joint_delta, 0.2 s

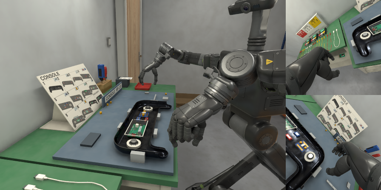R joints 85 79 -68 128 -111 78 -129, 418 -312 169, 0 0 -100, 100 -1 0, 60, tips 15 9 125, 21 84 126, 4 84 125, -12 84 122, -28 87 109. L joints -19 111 26 128 76 -56 58, 419 311 167, 0 0 -100, -100 0 0, 24, tips 15 -19 124, 15 -74 125, 6 -43 74, -10 -40 66, -21 -39 59. Torso joints 272. Base. Camera 580 677 428, -12 -94 -32, -99 12 1

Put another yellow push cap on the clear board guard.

R500500500500500500500501t500497500i500504500m500494498r500499499l500500500 L500500500500500500500501t500501500i499500500m500500500r500500500l500499499 B500500500
